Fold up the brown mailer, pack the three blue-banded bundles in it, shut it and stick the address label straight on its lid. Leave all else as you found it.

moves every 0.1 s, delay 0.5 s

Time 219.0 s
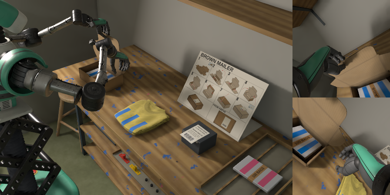C536 R468728626500600500561500579030t515524624i521570625m504569625r488570621l473573609e450700524 L446704683524594523431533435000t517461624i527450624m504448624r487448622l472443609e343704674

L482509484516499483500
L481514483517499482500
L484520485517499482500t504470485i496517491l503502499e469524502
L487526488517499482500e470524499
L491531492516499482500e474524496
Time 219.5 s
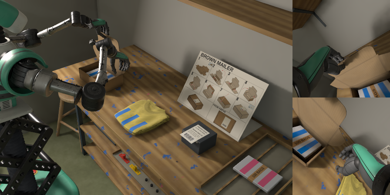C536 R468728626500600500561500579030t515524624i521570625m504569625r488570621l473573609e450700524 L445704682529592528433540438000t516461623i524449625m504448624r487447622l472443609e342705675

R502501501 L495534496516499482500t504471485i499517492r501506498l500501500e478524493
L498533500516499482500
L500529501516499482500
L500527502516500482500
L501526502516500483500t505469484m501508496r501504498l500501500
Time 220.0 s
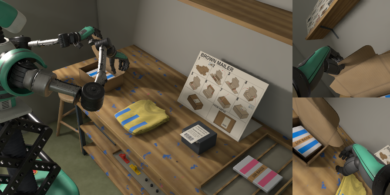C536 R467728625501600500561499579030t515524624i521570625m504569625r488570621l473573609e450700524 L438707675555565552452576456000t515459623i521447625m504447625r487446622l473442609e327716676

L501520502511500488500
hold
Lm500509496r500503499l500501500
L501506502499500501500
hold
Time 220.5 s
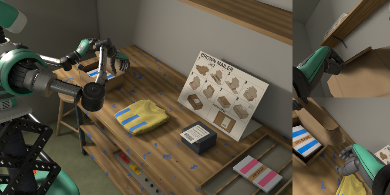C536 R468728625501600500561500579030t515524624i521570625m504569625r488570621l473573609e450700524 L437717674570528566480596481000t515460623i517448625m504447624r487448622l473443609e320726672

hold
L499501501496500503500t503480492i503512496m500506498r501502499
L498496500494499506500t500497499i501502500m500501500r500501500e497496504
L497490499492499508500t500501500i499500500m500499500r500499500l500499500e496494506
L497486499491500510500t500501500i499499500m500498500r500498500l500498500
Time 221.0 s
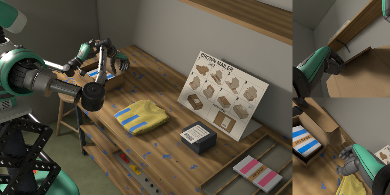C536 R468728625501600500561500579030t515524624i521570625m504569625r488570621l473573609e450700524 L437720674572516568488599490000t514460623i517447625m504446625r487448622l473445609e321728670

L496484498490500511500t500501499i499498499m500497499r500498500l500497500
L492482496489500511500t500502500i499498499m500497500r500497500l500496500
L478478492489500512500t500507500i499492499m500493500r500491499l500492500
L464474492487500513500t500513501i501486500m500489501r500485499l499488500e483488513
L464476506483501514500m500489501l500489500e479482516
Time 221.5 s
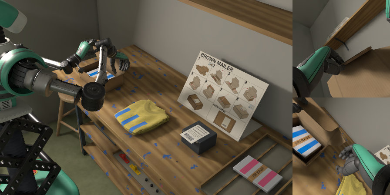C536 R468728625500600500561500579030t515524624i521570625m504569625r488570621l473573609e450700524 L437717673570526567481597483002t514462624i517446626m504445625r487446622l473444609e320727672

R499497501 L474482524478502515500i503493501l500493500e479477518
R500483509 L483487538475503515500e480474517
R501467518 L486489542473503516500i503499500r501500500
R501457524 L486490544472503516500i502500500
R501460526501501502500 L489493543472504516500
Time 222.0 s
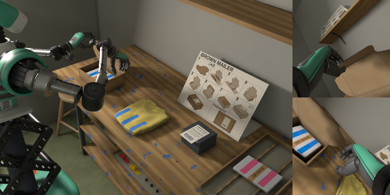C536 R468728626500600500561500579030t515524624i521570625m504569625r488570621l473573609e450700524 L426707670562552558462585464021t515472624i517435625m504435625r487434621l472433609e316723675

R506477531507505508500 L503503539472505515500
R512494536513510514500 L519514535472506514500
R517506539516512518500 L532524532472508514500
R517507537516512517500 L534526530474508513500
R510505525511508511500 L523519518483505508500
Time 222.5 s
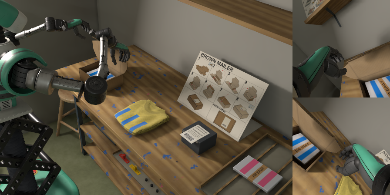C536 R468715632500600500561500579030t515524624i521570625m504569625r488570621l473572609e451698532 L417702688546585524442550436030t514476624i521431625m504430626r488430621l472429609e307711683

hold
hold
L499500498501500500500
R500500499500500500500 L500501499
hold
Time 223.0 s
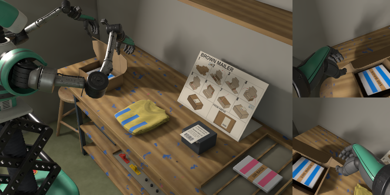C536 R474713651478595523573500568030t515524624i521570625m504569625r488570621l473572609e450700545 L427711704524594477427502432030t514476624i521431625m504430626r488430621l472428609e320705684

hold
hold
hold
R499498500
R499498500
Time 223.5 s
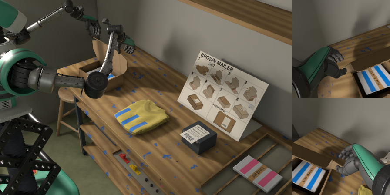C536 R473713652477594525574500567030t515524624i521570625m504569625r488570621l473572609e450701546 L428712704523594475427500432030t514476624i521431625m504430626r488430621l472428609e324704683

hold
hold
R498514501e500503496 L501514498
R497528502 L502528497
R497536503 L503537496
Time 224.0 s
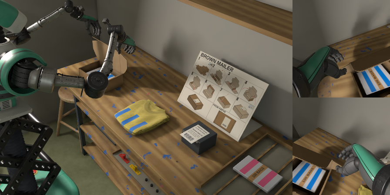C536 R473713652477594525574500567030t515524624i521570625m504569625r488570621l473572609e450701547 L428712704523594475427500432030t514476624i521431625m504430626r488430621l472428609e324704683

R498533503 L502533498e493511497
R498532502 L501531499
R499529500t500502500i500498500m500498500r500498500l500497500 L500528500t501497500i500503500m500504500r500502500l500503500
R500518500t500504500i500495500m500496500r500496500l500495500 L500518499t501495500i500505500m500506500r500504500l500505500
Rt500504500r500496500l500495500 L501508499i500505500m500506500l500505500
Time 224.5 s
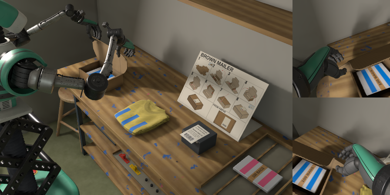C536 R473719653477594525574500567030t515524624i521570625m504569625r488570621l473572609e450702546 L428719703523594475427500432030t514476624i521431625m504430626r488430621l472428609e323706683

R500500500t500504500i500495500m500496500r500496500l500495500 Lt500496500i500505500m500506500r500504500l500505500
Rt500503500i500495500m500496500r500496500l500495500 Lt500496500i500505500m500506500r500504500l500505500
Rt500503500i500495500m500496500r500496500l500495500 L499499500i500505500m500506500r500504500l500505500
Rt499503500i500495500m500496500r500496500l500495500 Lt500496500i500505500m500506499r500504500l500505500
Rt499504500i500495500m500496500r500496500l500495500 Lt500496500i500505500m500506499r500504500l500505500
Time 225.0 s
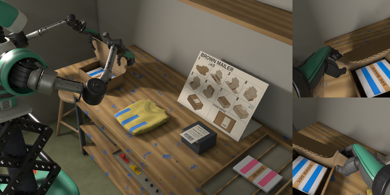C536 R472732654477594525574500567025t515526624i521566625m504567625r488567621l473569609e448708544 L429732703523594475427500432023t515473624i521434625m504435626r488433621l472432609e320712681

Rt500504500i500495500m500496500r500496500l500494500 Lt500496500i500505500m500506500r500504500l500505500
Rt500504500i500495500m500496500r500495500l500494500 Lt500496500i500506500r500504500l500505500
Rt500504500i500494500m500496500r500495500l500494500 Lt500496500i500506500m500499500r500504500l501505500
Rt500504500m500496500r500495500 Lt499495500r500504500
Rt500504500i500499499m500495500r500495500 Lt500493498i500504498m500504499r500508500l500506500
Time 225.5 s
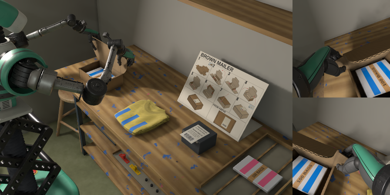C536 R472732654477594525574500567013t515531624i521559625m504561625r488561621l473561609e448708544 L429732703523594475427500432009t515467624i521442626m504444625r488439621l472440609e320712681

Rt500504500i500500499m500495500r500496500 Lt502481492i499510495m501508497r500509500
Rt500505498i500494498m500499499r500495500l500497500 Lt504470484i498517491m501511495l501504499
Rt502518493i499486496m500497498r500495500l500496500 Lt504467483i498518491r500504498
Rt504529486i498480492m501494496r501496498 Li498518491m500510495r501505498
Rt504533483i497479490m501493496r501494497
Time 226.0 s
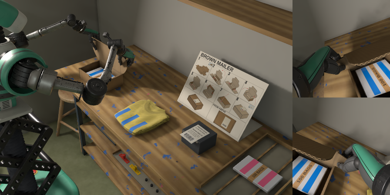C536 R472732654477594525574500567002t515537624i521553626m504554625r488554622l473553610e448708544 L429732703523594475427500432001t515463625i521448626m504446625r488445621l473447609e320712681

Rt504533483i497478490m501492496 Lm501509496r501504498
Rr501496498
Ri497478489r501495498
hold
hold
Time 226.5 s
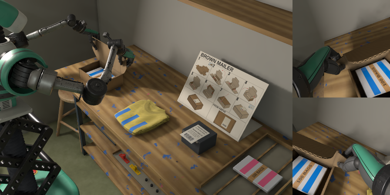C536 R472732654477594525574500567000t515539624i521552626m504552624r488550622l473549610e448708544 L429732703523594475427500432000t515461624i520449625m503450625r487451622l473451609e320712681

L500500500
hold
hold
R499500500500502500500 L499500500500498500500
R497500499500509500500 L498500498500490500500
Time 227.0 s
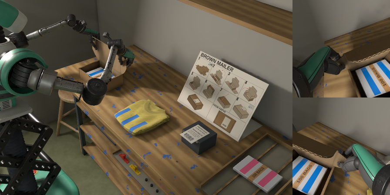C536 R472732654477594525574500567000t515539624i521552626m505551624r487550622l473549609e448708544 L429732703523594475427500432000t515461624i520449625m505450625r488451621l473452608e320712681

R496500497500517500500 L497500496500481500500
R494500497500522500500 L496500495500476500500
R494500497500524500500 L496500495500475500500
R494500498500524501500i498479490m500494497r501494497 L497500494500474500500
R494500499500524501500 L498499494499474500500
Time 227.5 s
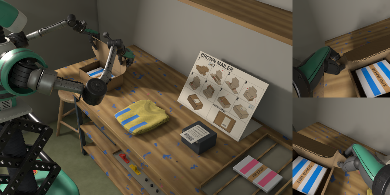C536 R472732654478594526575500566000t515539624i521552626m505551624r487550622l473549609e448708544 L429732703524594476428500431000t516461624i520449625m505450625r488451621l473452608e320712681

R494500499500524501500l501499499e498501515 L498500494497475498500
R494500499501523502500 L498500494495477496500e510504495
R494501499504521505500 L498500494492479493500e506505495
R494501499508520508500 L498500495490480491500
R494501499511519509500 L499500494491479490500i499517492m500510495
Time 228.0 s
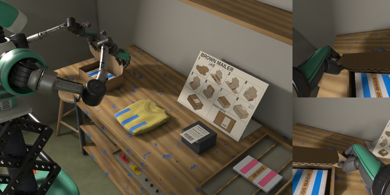C536 R471732652489594533594500533000t515539624i521551626m505551624r487550622l472549610e447710545 L428732701532594487462501408000t515461624i520449625m505450625r488450622l473451609e321714680

R494501499511519508500 L499500493494478490500
R494501500510520505500 L500500492497477490500
R493501501509522502500 L501500492499477490500
R493501502509522500500 L503499491500477490500t503467483i496515493
R493500503509522500500 L504499491501478490500e514507489
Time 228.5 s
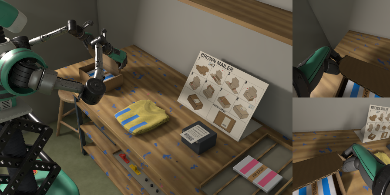C536 R468733652496591542600506497000t515539624i521551626m505551624r487549621l473548609e445712550 L427732699545589491498491400000t515462624i520449625m505450625r488451621l473452608e325717677

R492500504509522499500 L503500490502481487500i497517492e508508490
R491500504509522498500 L502502489504486484500t504467483i501518491m499510494r500502499
R489502503513515496500e492509505 L497505487507493482500
R487504501517507493500e495512490 L492508485510498482500i498517492m500510495
R486506496518502489500i497477489 L490511484512501482500t503468483m503509496
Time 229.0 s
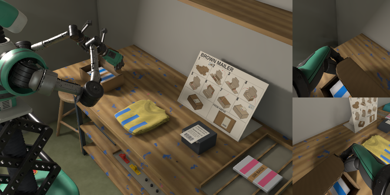C536 R466733652509583555593513465000t515539624i521552626m505551624r487549621l473548609e442717553 L427733697558581510535486407000t516462624i520449625m505450625r488451621l473452608e329723672

R485507493517500487500 L491511484512502482500
R486508492516499487500 L493513486512503482500
R487508494516498487500 L493513487513503481500t501469484i498519491m501512494
R488509495516498487500e487520478 L493515489513502481500e473517487
R489509495516498487500e482524479 L492515490512502482500e475520481
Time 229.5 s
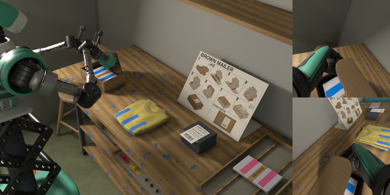C536 R463734652531569565581516444000t515539624i522553626m505552624r487549621l473548609e438721557 L425734693573562531548486413000t517461624i521448626m501449625r487452620l473452608e326729668

R489510493516498487500e480524479 L495511492508503488500e483515484
R491510492515498487500e481519480 L499505494
R493507495511498492500
Rm500494498
Rl498501500
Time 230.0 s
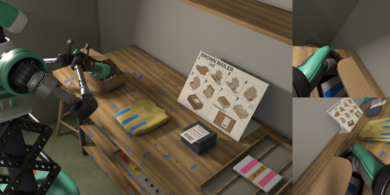C536 R459739648545542578584509447000t515539624i522552626m505552624r487549621l473548609e434729545 L421739689586530541545493411000t517461624i520448626m504448626r487451621l473452608e312736664

hold
hold
Rt501518493i498488495m500497499r501497499l498500501e497503497
R497499502t501500500i500499500m500499500r500499500l500500501
R497498502t500499500i500501500m500501500r500501500l500501500e493506497
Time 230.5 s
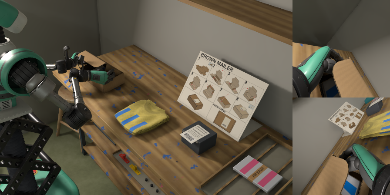C536 R457741646550523584585505448000t516539624i522552626m505552624r487550621l475548608e427737538 L420741688588522541543495410000t516461624i520448625m504448626r487450621l473452608e307740660

R498497501t500499500i501501500m500502500r500502500l500502499e492506497 Lt501469484r501505498
R498497500t499499500i500504501m500502500r500503500l499503500e492506496
R496496497t499498500i500502500m500503500r500503500l499503500e493505495
R492494488t499492500i500506498m500509500r499511500l499510501e487509488
R487491477t499492500i500512496m500512500r500511500l498514501e482512478
R484488464t499495500i499513497r501513499e486507467
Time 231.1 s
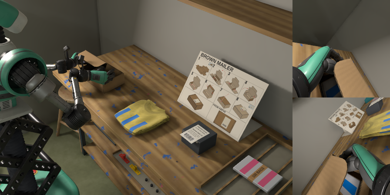C536 R456741646549523584585505448002t517537625i522555627m505553625r487550621l475548609e426738538 L420741688588522541543495410000t516461624i520448625m504448626r487450621l473452608e307740660

R486484457500501500500t499500500i499504500m499501500r501504500e495498464
R500481464496507501500t500497500i500502501m499502500r501505500l499508500e501495481
R515479475493512502500t501496499i500506501m500507500r500508501l500510500e502499503 Li500512494m500509495r501503499
R525477482491515503500t503496498i500513501m500514501r500513500l500513500e495506518 Lt502464483i500509496m500507496
R526479485490515504500t503494498i500516500m500517500r500516500l500517500e488511524 Lt502463482i499508496m501506496
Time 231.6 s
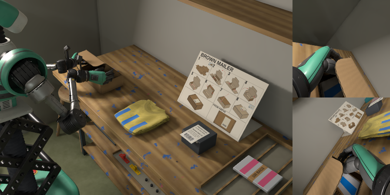C536 R453739641548522585586506450016t516530624i522561625m505563625r486561621l474559609e420742533 L420741687589522541543495410000t516462624i520449625m504449625r487451621l473452608e308740660

R522480489490514505500t501485499i500517500m500518500r500516500l500515500e485511531 L499501502t502464482i497507497m502506497
R517482494490511506500t500484500i500517500m500517500r500517500l500513498e488508533 Li498509496m501507496
R505484504492503509500t499483500i500517500m500517500r500517500l500513495
R493486514493495512500t500483498i500516498m500517499r500517499l500514494 Li499511495m500509495
R486488519494490513500t500486496i500513496m500515497r500515497l500512493 Lt503465482i499510495m501508496
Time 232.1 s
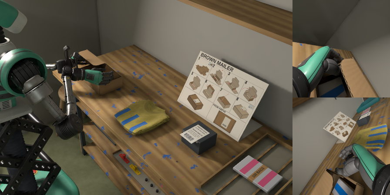C536 R455730626557530576579504439041t515517625i521574625m504573625r487574622l473575610e418743527 L420741687589522540542495409000t515465624i523453624m503451624r488451621l473452608e307740660

R485489521494489513500
R485489521494488513500
R485489520494489513500
R490492513496493509500 Li498509496
hold
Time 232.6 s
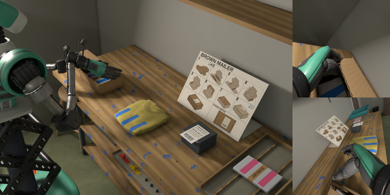C536 R460722625560549564572504430095t515492624i521602625m504601626r487602622l473599605e414746542 L420740687589522540542495409000t515464624i521452624m503451624r488450621l473451608e307740660

hold
hold
hold
hold
R500501500
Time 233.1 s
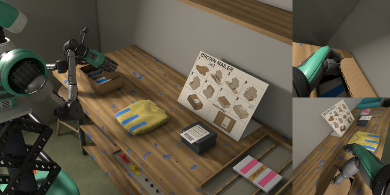C536 R452718634536565567581514443096t515484620i521610622m504611623r487611619l473603603e414743556 L420741687589522540542495409000t515464624i522452624m504451625r488450621l473451608e307740660

hold
hold
R500499501
hold
hold
R486503511e497499506
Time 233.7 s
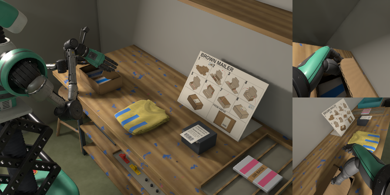C536 R452718634536566567581514443096t515484620i521610622m504611623r487611619l473603603e414743556 L420741687589522540542495409000t515464624i522452624m504450625r488450621l473451608e307740660

R472507520e492500513
R467510524
R472513520 Lt502472488i498506497m501506497
R483517512 L500500501t500490497i499502499m500502499r500501500
R493521504 L500499501t500501500i500499500m500499500r500499500l500499500e499504494
R499515500 Lt500501500i501499500r500498500e499506491
R500507499 L500498500t500501499i501498500m500498500r500498500l500497500
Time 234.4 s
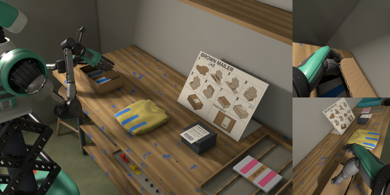C536 R446720639536565567581514443096t515484620i521610622m504611623r487611619l473603603e412743559 L420741687589522540542495409000t515464624i522452624m504450625r488450621l473451608e307740660

L498497500t500501499i501497500m500497500r500497500l500497500
Rt497501501 L495496499t500504499i501492500m500492500r500493500l498493500e496503496
L486495494t500508500i500487501m500487501r500488500l499488501e488508488
Rt496501501 L475493489t501508500i499489501e478509487
L462488488t500504500i498493501r500493500l499492500e467502494
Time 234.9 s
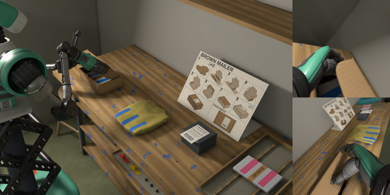C536 R440728643536565567581514443096t517483620i521610622m504611623r487611619l473603603e408745559 L420740687589522540542495409002t515467625i522450624m504449625r487449621l473451608e307741659

L456485493500501501500t500499500i498496500m500497500r500496500l500493500e460492504
L466480511499510509500t500501500i499494500m500495500r500494500l500491500e456474524
Rt497502500 L479477529499521518500t501500500e456455542
L490474539499528523500t500501500e460439550
Rt497501499 L494475536501529524500e467433544
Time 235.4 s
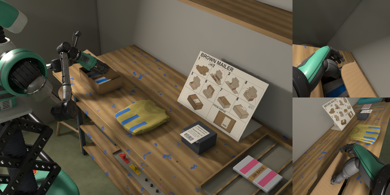C536 R440728643535565567581515443096t516483621i521610622m504611623r487611619l473603603e408745559 L413738684589522540542494409023t515475624i522437625m504436626r487437621l472438609e302744655

L501477527506528523500
L506481519510528523500
L511485514513528522500
Rt499501500 L512484513514528521500
L513486513514528521500
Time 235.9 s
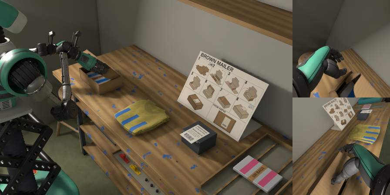C536 R440728643535566567581514443096t515484621i521610622m504611623r487611619l473603603e407745559 L401728693589544514516500401030t515476624i521431625m504431626r487430621l472428609e281729668

L514486512514528521500
L519490507514529520500
L527495500515529519500
Rt499501501 L538504491517530517500
Rt500501501 L547511483518530515500
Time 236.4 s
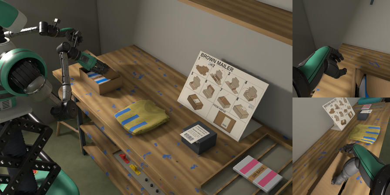C536 R440728643535566567581514443096t514483620i521610622m504611623r487611619l473604602e407745559 L403720700566575488466515407031t515476624i521431625m504431626r487430621l472428609e279707680

L552515479518530514500
Rl499503498 L553516478517529514500
L552518477514526512500
L551521476510521509500
L549524475506516507500
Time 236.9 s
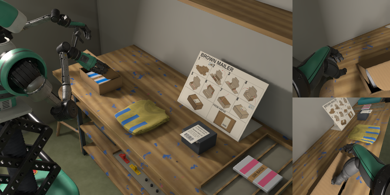C536 R440728643536566567581514443096t514483620i521610622m504611623r487611619l473604602e407745559 L415719701530594486421516440031t515476624i521431625m504431626r487430621l472428609e297703686

L548525474502512505500
L548526474500510504500
L545524476500508503500
L529517484501505502500
L512507493
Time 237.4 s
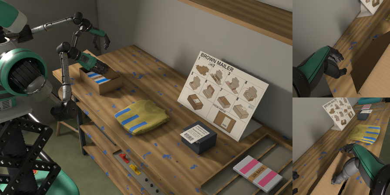C536 R440728643535566567581514443096t515484621i521610622m504611623r487611619l473604602e407745559 L440728691507600500402506483031t515476624i521431625m504431626r487430621l472428609e329702682

hold
Rt500501500
hold
Rt500499500
hold
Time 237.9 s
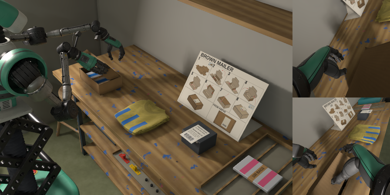C536 R440728643535566567581514443096t515484621i521610622m504611623r487611619l473605602e407745559 L459738680499600500400499498031t515476624i521431625m504431626r487430621l472428609e353699668

L500501500
Rt499501500
hold
hold
Rl499503498
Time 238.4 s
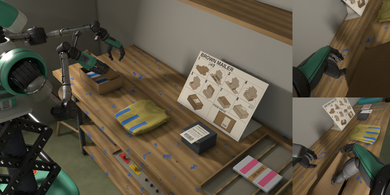C536 R440728643535566567581514443096t515483621i521610622m504611623r487611619l473605602e407745559 L459739680500600501400500497031t515476624i521431625m504431626r487430621l472428609e353699668

hold
L500509499
L500527498e499509498
R500504499 L499540497e498514497
R501510497 L499539497
R502517497 L497529497
R503521499t497501500 L496515496
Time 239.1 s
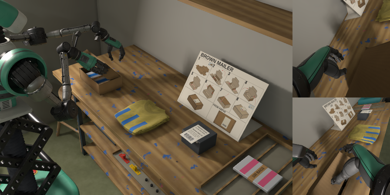C536 R440728643535566567581514443096t515483621i521610622m504611623r487611619l472606601e407745559 L459739680500600501400500497031t515476624i521431625m504431626r487430621l472428609e353700668

R504522502 L496505497
R506521504t496503501e501502492
R507518505 Lt502502501
R507515505t496504501 Lt503504501
R505514504t497505501 L500502500499500500500
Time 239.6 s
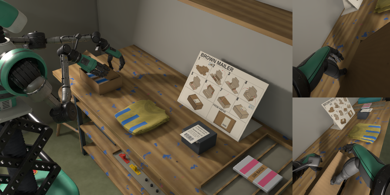C536 R440732642535565567581515443096t517482620i521610622m504611623r487611619l472606601e407746556 L459755679500600500400500497030t515476624i521431625m504431626r487430621l472428609e352705666

R503512502t499506501 Lt504504501
R501512500t500505501 Lt504505501
R499512499t501504501 L499502499t504505501
R498513498t502503501 Lt504505501
R497513497t502502501
